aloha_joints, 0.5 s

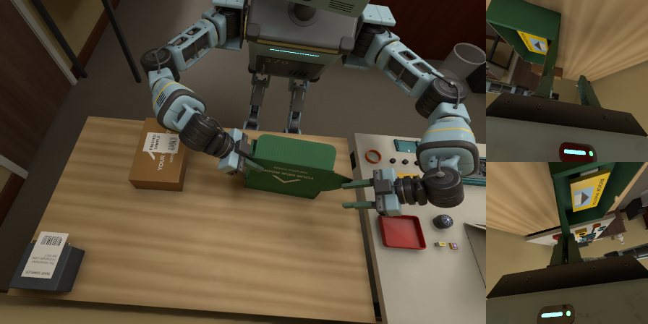R joints 124 33 -79 75 -53 68 -52, 617 -67 175, -3 77 -64, -100 -2 3, 6. L joints 133 35 -96 55 -36 78 -73, 664 183 172, -2 -76 -65, 100 0 -3, 45. Torso joints 293. Base. Camera 954 -96 805, -48 -3 -88, -15 99 5
[2.318, 0.609, -1.676, 0.959, -0.629, 1.367, -1.279, 0.41, 2.166, 0.573, -1.378, 1.312, -0.931, 1.193, -0.912, 0.06, 0.293, 0.000, 0.000, 0.000]

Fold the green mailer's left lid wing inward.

[2.337, 0.731, -1.674, 1.222, -0.657, 1.268, -1.190, 0.41, 2.166, 0.575, -1.379, 1.314, -0.933, 1.190, -0.908, 0.01, 0.293, 0.000, 0.000, 0.000]
